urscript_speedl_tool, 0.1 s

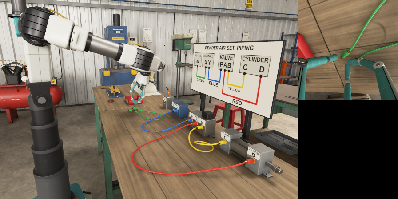R -90 358 1228, -30 94 13, -40 0 -92, 17, tips 0 -35 199, 4 0 197, -5 1 198. Camera 419, 0 27 96, 100 0 0

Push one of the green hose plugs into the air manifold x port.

speedl(in_tool([0.032, 0.018, 0.119, 0.13, -0.02, 0.40]), a=5)
rq_move(232)
set_thumb([0.000, 0.021, 0.008])
set_index([0.055, 0.035, 0.032])
set_middle([-0.041, 0.028, 0.024])
